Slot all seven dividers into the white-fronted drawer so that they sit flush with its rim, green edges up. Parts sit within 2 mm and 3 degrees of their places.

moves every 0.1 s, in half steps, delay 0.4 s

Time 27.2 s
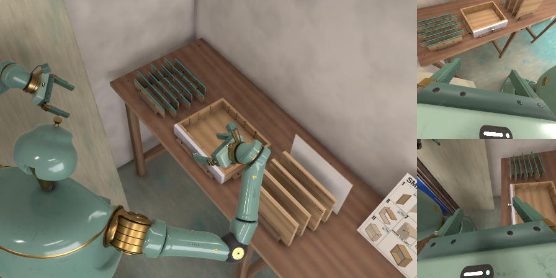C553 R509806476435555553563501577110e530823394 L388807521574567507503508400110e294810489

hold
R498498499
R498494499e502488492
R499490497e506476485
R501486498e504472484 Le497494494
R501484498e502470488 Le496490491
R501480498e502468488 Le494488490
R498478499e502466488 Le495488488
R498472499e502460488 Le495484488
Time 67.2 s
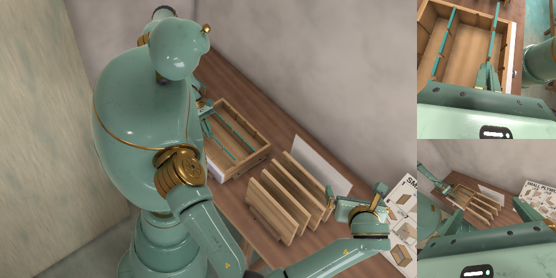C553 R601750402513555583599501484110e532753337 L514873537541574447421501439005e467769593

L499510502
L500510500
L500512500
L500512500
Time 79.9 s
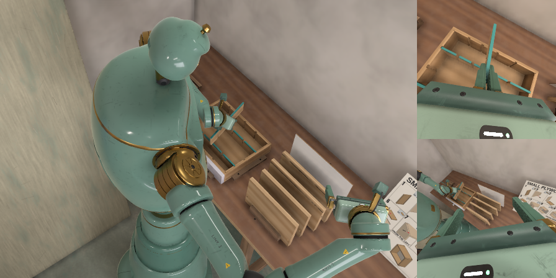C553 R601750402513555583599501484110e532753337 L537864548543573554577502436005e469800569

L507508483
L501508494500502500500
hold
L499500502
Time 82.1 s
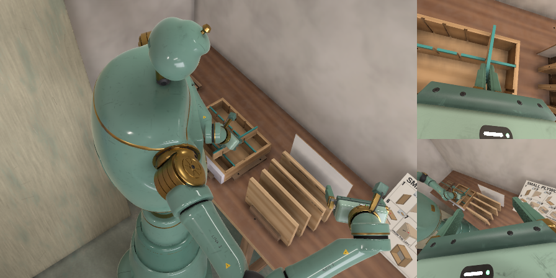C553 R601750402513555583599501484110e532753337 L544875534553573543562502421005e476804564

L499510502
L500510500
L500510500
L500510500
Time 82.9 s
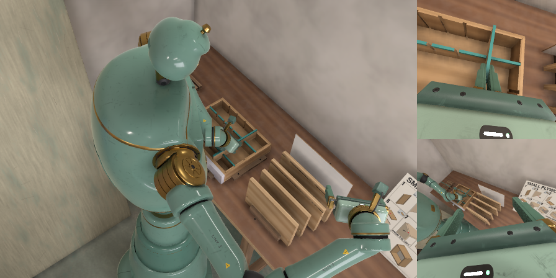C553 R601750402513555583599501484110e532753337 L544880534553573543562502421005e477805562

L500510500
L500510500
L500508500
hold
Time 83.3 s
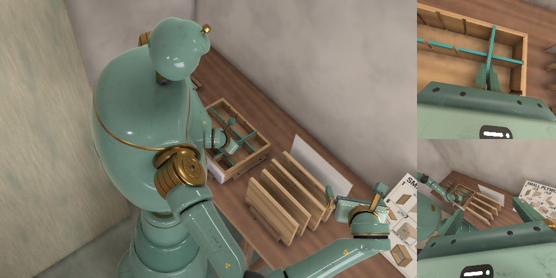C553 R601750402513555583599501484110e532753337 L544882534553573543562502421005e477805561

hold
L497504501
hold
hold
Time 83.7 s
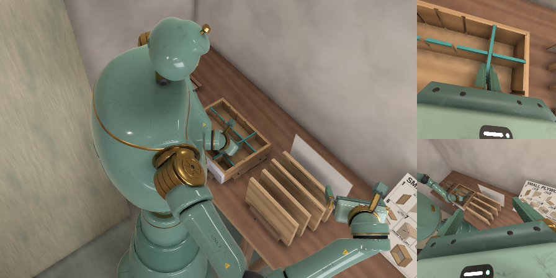C553 R601750401513555583599501484110e532753337 L544883534553572544562502421005e477806560

L500502500499500502500
L500502500500500500500
hold
L499500502500500500500
hold
L499500502500500500500
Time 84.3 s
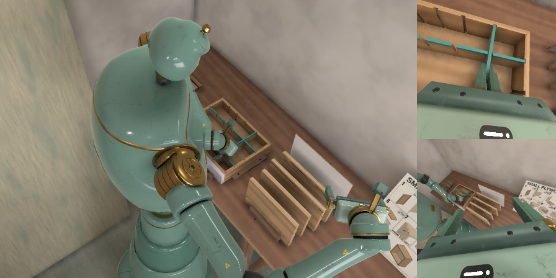C553 R601750402513555583599501484110e532753337 L544884534554572544562502421005e477806560

hold
hold
L500500500500500500517
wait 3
L500494500
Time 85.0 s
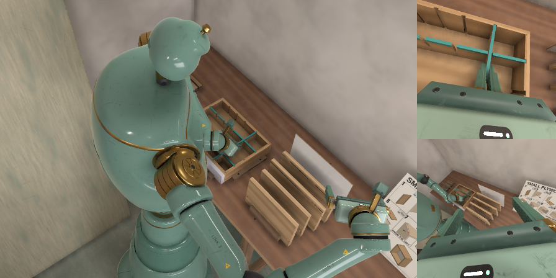C553 R601750402513555583599501484110e532753337 L544884534554572544562502421007e477806560

L500484500
L499470502
L499454502
L494448506500498500500
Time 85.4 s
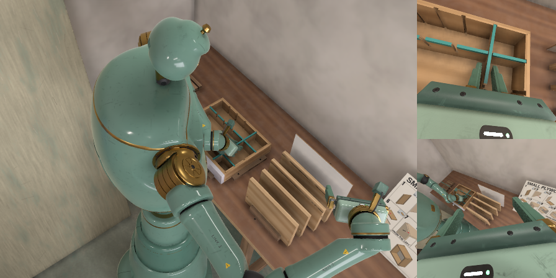C553 R601750402513555583599501484110e532753337 L544883534554572544562502421022e477806560

L484452516500492500500e486486522
L471460527500484500500
L459474541500476500500
L445486554500472500500
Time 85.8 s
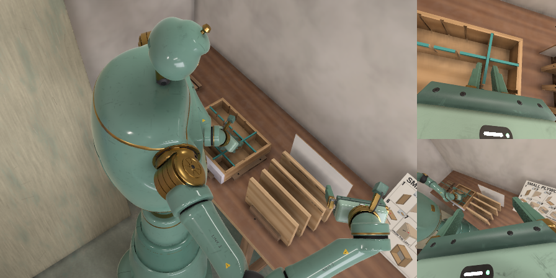C553 R601750402513555583599501484110e532753337 L544874535554572544562502422022e475804564

L433494561500466500500
L429498566500464500500
L431500566500464500500
L431500566500462500500
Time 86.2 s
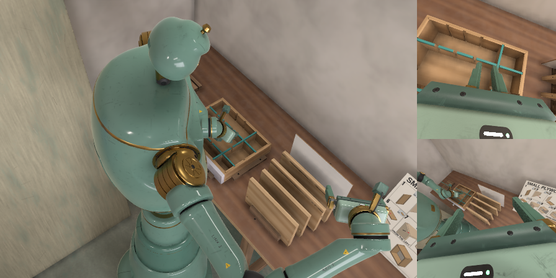C553 R601750402513555583599501484110e532753337 L535868543546572552574501433022e467801568

L430500564499462502500
L427500565499462502500
L428500563499464502500e470472520
L429500561499464502500e474468522
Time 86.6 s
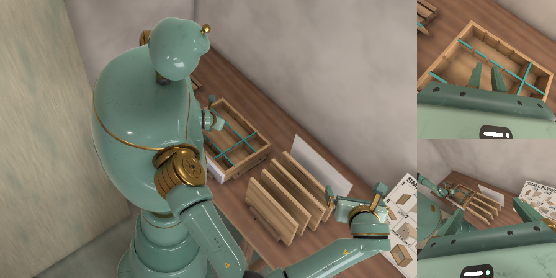C553 R601750402513555583599501484110e532753337 L519868558530573562590501456022e457797572

L431500562500462500500e475468520
L428502563500462500500
L428500563499464502500
L429500561499464502500
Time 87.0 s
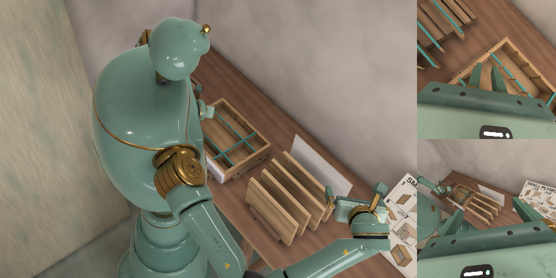C553 R601750402513555583599501484110e532753337 L503868572511574567598501483022e449790576

L429500561499464502500
L430500559499464502500
L430500559497464501500
L427500560497462501500
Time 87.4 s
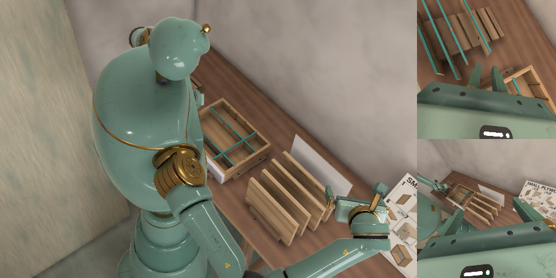C553 R601750402513555583599501484110e532753337 L487868586492574567599501511022e445782582

L430504559499462502500
L435510555500466500500
L441512547498470499500
L453510538498476499500
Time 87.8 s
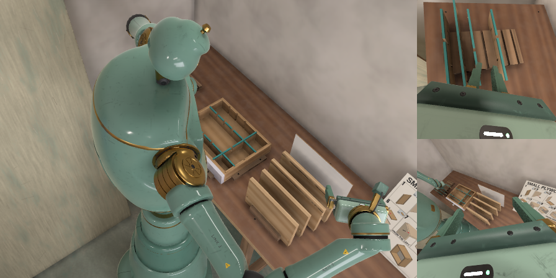C553 R601750402513555583599501484110e532752337 L471868600473575561592502538022e444771587

L466508527499482502500
L479506518499488502500
hold
hold
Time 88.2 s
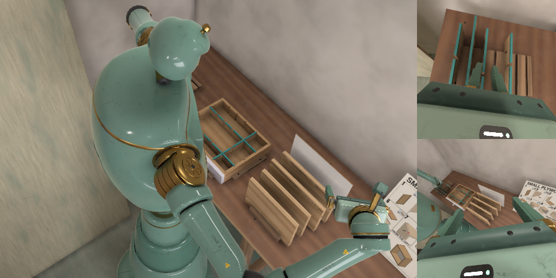C553 R601750402513555583599501484110e532752337 L458870610460575553581501559022e444766590

L500498500
hold
L500506500
L501518503
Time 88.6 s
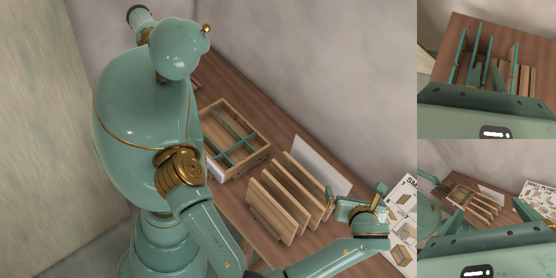C553 R601750402513555583599501484110e532752337 L455871613457575550578502563022e444766590

L501528503
L502538501501500498500
L502538501
L502530501
L500522500
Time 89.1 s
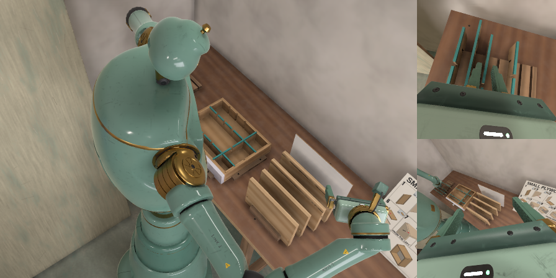C553 R601750402513555583599501484110e532752337 L455875613457575550578502563022e443770588

L500512500
L500506500
hold
hold
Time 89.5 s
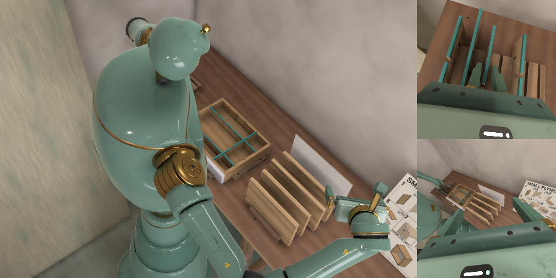C553 R601750402513555583599501484110e532752337 L455882613457575551578502563022e443777584

L500498500502500501478
hold
hold
L500500500
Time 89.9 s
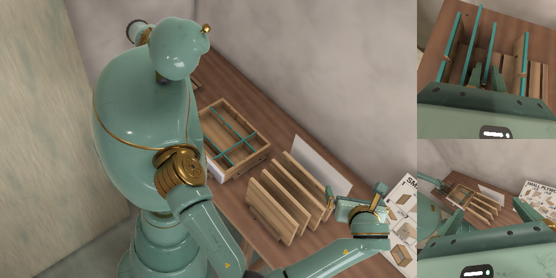C553 R601750402513555583599501484110e532752337 L455883613457575551578502563022e443778583

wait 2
L500488500
L500474500
L500456500
L498444499500500500500
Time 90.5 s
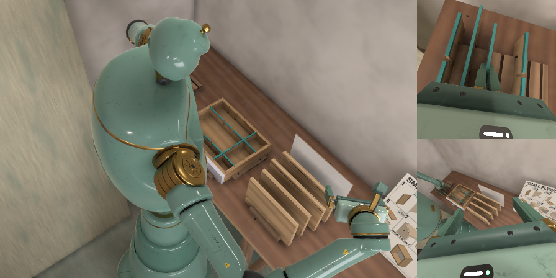C553 R601750402513555583599501484110e532752337 L455883613457574551578502563005e443778583

L497440496
L499442497499502502500
L509456491499506502500
L520470484499512502500
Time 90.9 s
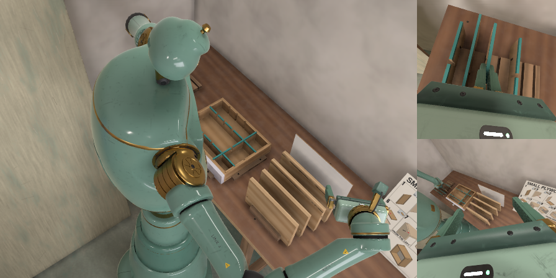C553 R601750402513555583599501484110e532752337 L455874613458575552578501563005e443769588

L531480474500518500500
L542488466500524500500
L553494459500532500500
L559498453500536500500
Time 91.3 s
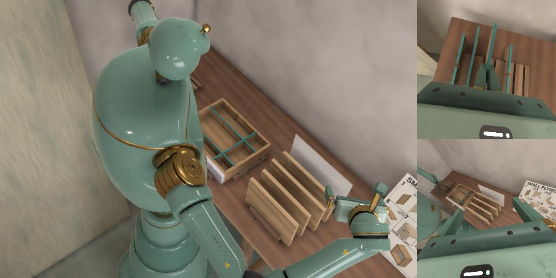C553 R601750402513555583599501484110e532753337 L458864611460575553581502558005e446759593

L560500451501536498500
L560500451501536498500
L560500451501536498500
L562502450500536500500
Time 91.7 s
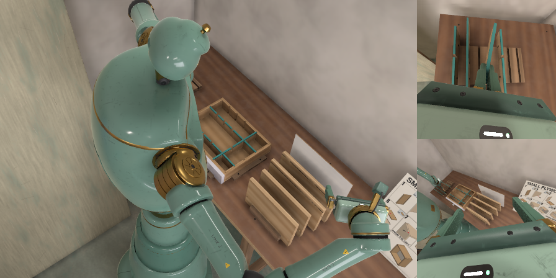C553 R601750402513555583599501484110e532752337 L469862602473575561592502538005e445764591

L561502449500536500500
L561500449499536497500
L561500449499536497500
L561500449500536500500
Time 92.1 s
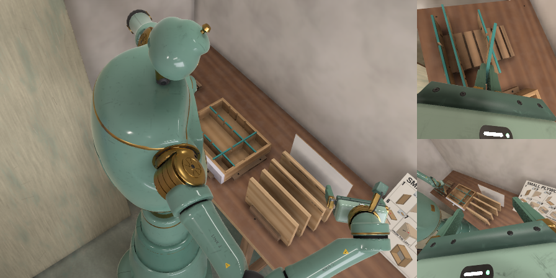C553 R601750402513555583599501484110e532752337 L483863591491575566599502511005e444773587

L560500446500536500500
L560500446500536500500
L560502446498536499500
L560502446498536499500
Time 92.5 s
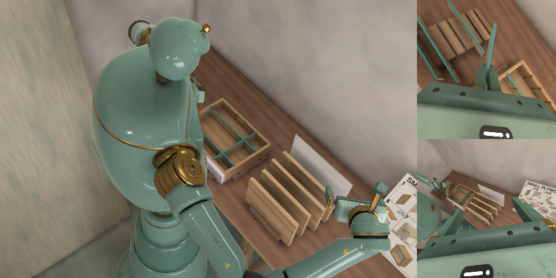C553 R601750402513555583599501484110e532752337 L497863579509575565599502483005e446781583

L560504446500536500500
L561506445500536500500
L558508446498536499500
L558512446498536499500
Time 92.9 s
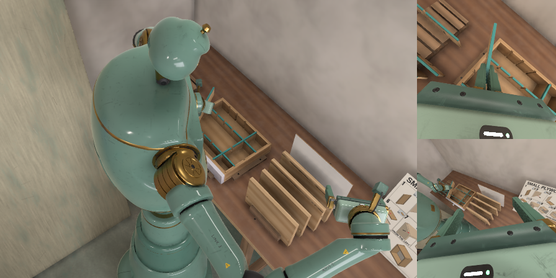C553 R601750402513555583599501484110e532752337 L511863567527575560590502457005e450787579

L552514451498532499500
L543514460498528499500
L531512469498522499500
L521510480500514500500
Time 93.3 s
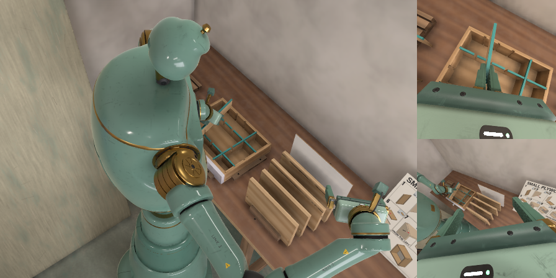C553 R601750402513555583599501484110e532752337 L524866555542575551575502434005e457793576

L511510488
L502508497
hold
hold
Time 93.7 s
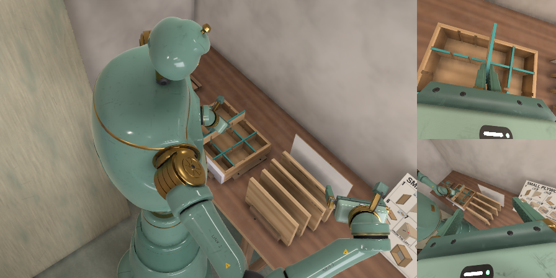C553 R601750402513555583599501484110e532752337 L532868548550575543563502422005e462795574

hold
hold
L500502500498502499500
L499504502
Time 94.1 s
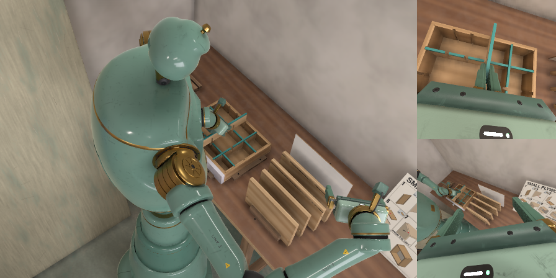C553 R601750402513555583599501484110e532752337 L533869547551575542562502422005e462796574

L500504504
L499506502
L500508500
L500508500
L500508500
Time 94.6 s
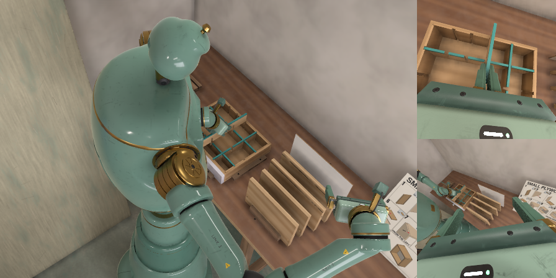C553 R601750402513555583599501484110e532752337 L533870548551575541562501421005e462795574

L500510500
L500510500
L498510499
L498510499
